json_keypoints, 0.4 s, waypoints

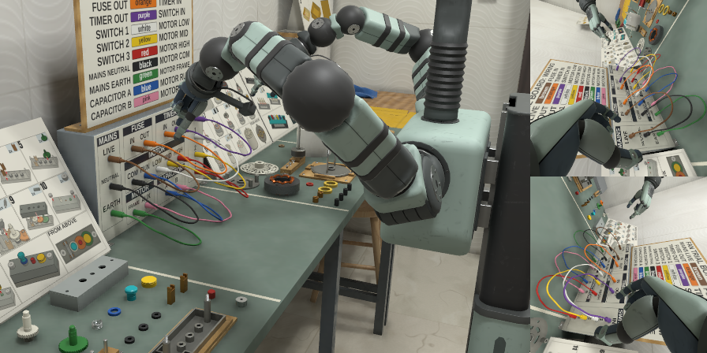R 498 -234 270, 49 -11 -87, 43 89 13, 35, tips 13 6 105, 13 72 106, 5 37 62, -8 34 55. L 500 181 275, 49 11 -86, -44 89 -14, 35, tips 13 -7 104, 13 -72 105, 5 -37 62, -8 -34 55. Base. Camera -64 1183 566, 34 -88 -32, -93 -37 3
{"right": {"points": [439.7, -221.0, 374.0, 486.0, -258.8, 266.4, 510.0, -209.6, 273.5], "thumb": [13.1, 6.4, 105.0], "index": [13.0, 71.8, 105.6], "middle": [5.2, 36.6, 62.3], "ring": [-8.1, 33.5, 55.3]}, "left": {"points": [440.6, 168.3, 378.5, 487.8, 205.8, 271.1, 512.0, 156.7, 278.8], "thumb": [13.0, -6.6, 104.4], "index": [12.6, -72.1, 105.2], "middle": [5.0, -36.9, 62.4], "ring": [-8.4, -33.8, 55.2]}, "base": [0.0, 0.0, 0.000]}

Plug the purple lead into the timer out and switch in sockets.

{"right": {"points": [437.9, -215.7, 376.2, 478.6, -258.5, 268.2, 506.4, -211.1, 274.0], "thumb": [13.2, 6.4, 105.0], "index": [13.0, 72.0, 105.6], "middle": [5.2, 36.9, 62.0], "ring": [-8.1, 34.3, 54.8]}, "left": {"points": [439.0, 212.3, 379.7, 480.5, 255.5, 272.1, 508.6, 208.2, 278.2], "thumb": [13.0, -6.5, 104.4], "index": [12.6, -72.4, 105.1], "middle": [5.0, -36.9, 62.5], "ring": [-8.4, -33.8, 55.3]}, "base": [-0.2, 0.0, 0.000]}
